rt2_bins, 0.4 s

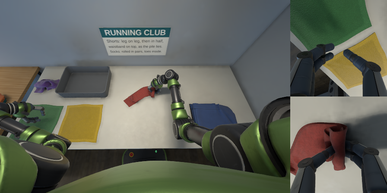R 578 -129 821, 3 17 -98, -19 -96 -18, 11, tips 0 -14 144, 12 14 145, -12 14 145. L 407 636 928, 0 0 -100, 72 -69 0, 20, tips 0 19 145, 12 -18 147, -12 -18 147. Base. Camera 99 -5 1619, 48 -6 -87, -11 -99 0

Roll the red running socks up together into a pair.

0 128 127 127 128 128 128 255 128 145 117 128 114 121 128 114 121 128 128 128 128 128 128 215 128 128 128 128 128 128 128 128 128 128 128 128
